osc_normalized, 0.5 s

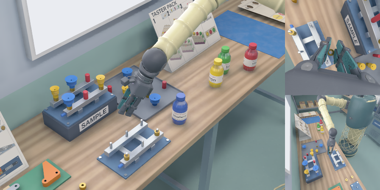R 833 236 947, 39 25 -89, 56 -83 1, 19. Camera 267 1372 1996, 32 -72 -61, -92 -40 0

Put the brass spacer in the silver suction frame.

[-0.074, 0.280, -0.131, -0.002, 0.001, 0.033, 1.00]
